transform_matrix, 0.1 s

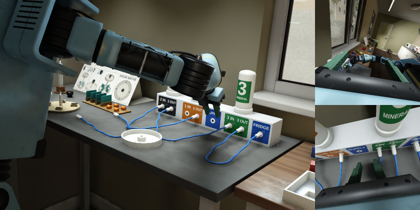R 647 -375 94, 56 -2 -83, -6 -100 -2, 33. L 431 49 578, 7 -99 -7, -100 -8 3, 110. Camera -562 -910 467, 81 52 -26, 56 -83 6
right matrix: 0.827 -0.058 0.559 0.647 -0.057 -0.998 -0.020 -0.375 0.560 -0.015 -0.829 0.094; gripper: 0.033
left matrix: 0.033 -0.997 0.074 0.431 -0.066 -0.076 -0.995 0.049 0.997 0.028 -0.068 0.578; gripper: 0.110

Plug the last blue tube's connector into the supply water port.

right matrix: 0.825 0.047 0.562 0.634 0.026 -0.999 0.045 -0.320 0.564 -0.022 -0.826 0.097
left matrix: 0.033 -0.997 0.075 0.432 -0.066 -0.077 -0.995 0.050 0.997 0.028 -0.068 0.578
